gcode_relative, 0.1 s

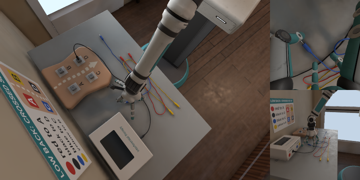R 645 29 24, 1 -1 -100, -90 43 -1, 90, tips 0 -53 146, 113 -36 129, 31 43 146, -31 43 147, -112 -36 129. Base. Camera 828 105 804, -29 -10 -95, -64 76 11

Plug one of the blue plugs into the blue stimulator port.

G91 G1 X1.9 Y1.1 Z0.0 A0.0 B0.0 C0.0 S82.7
M100 (thumb) 0.0 3.0 0.0
M100 (middle) -2.0 -3.0 0.0
M100 (ring) 2.0 -3.0 0.0
